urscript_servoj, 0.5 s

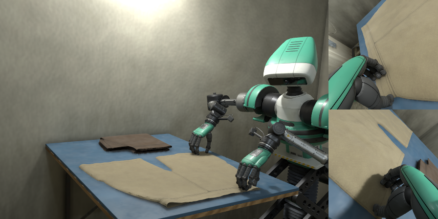R joints 61 80 -51 142 -129 71 -122, 445 -213 816, 0 -1 -100, 99 11 0, 47, tips 15 16 124, 21 78 125, 4 78 125, -12 79 122, -27 81 109. L joints 48 47 -29 121 37 -90 41, 549 208 816, 0 0 -100, -100 0 0, 47, tips 15 -16 124, 21 -78 125, 4 -78 125, -12 -79 122, -27 -81 109. Torso joints 137. Base. Camera 1463 1118 1270, -51 -85 -15, -86 51 5
servoj([1.0586, 1.4045, -0.8871, 2.4840, -2.2567, 1.2347, -2.1319]) # right
rq_move(130) # right
set_thumb([0.015, 0.016, 0.124]) # right
set_index([0.021, 0.078, 0.125]) # right
set_middle([0.004, 0.078, 0.125]) # right
set_ring([-0.012, 0.079, 0.122]) # right
set_little([-0.027, 0.081, 0.109]) # right
servoj([0.8446, 0.8172, -0.5053, 2.1068, 0.6414, -1.5643, 0.7169]) # left
rq_move(129) # left
set_thumb([0.015, -0.016, 0.124]) # left
set_index([0.021, -0.078, 0.125]) # left
set_middle([0.004, -0.078, 0.125]) # left
set_ring([-0.012, -0.079, 0.122]) # left
set_little([-0.027, -0.081, 0.109]) # left
set_torso([0.137])
set_base([0.000, 0.000, 0.0000])

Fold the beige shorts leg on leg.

servoj([1.0565, 1.4013, -0.8903, 2.4799, -2.2558, 1.2356, -2.1348]) # right
rq_move(162) # right
set_thumb([0.015, 0.022, 0.124]) # right
set_index([0.021, 0.072, 0.125]) # right
set_middle([0.004, 0.072, 0.125]) # right
set_ring([-0.012, 0.070, 0.122]) # right
set_little([-0.027, 0.073, 0.109]) # right
servoj([0.8464, 0.8144, -0.5087, 2.1007, 0.6444, -1.5679, 0.7147]) # left
rq_move(162) # left
set_thumb([0.015, -0.022, 0.124]) # left
set_index([0.021, -0.071, 0.125]) # left
set_middle([0.004, -0.072, 0.125]) # left
set_ring([-0.012, -0.070, 0.122]) # left
set_little([-0.027, -0.072, 0.109]) # left
set_base([0.000, 0.000, 0.0002])
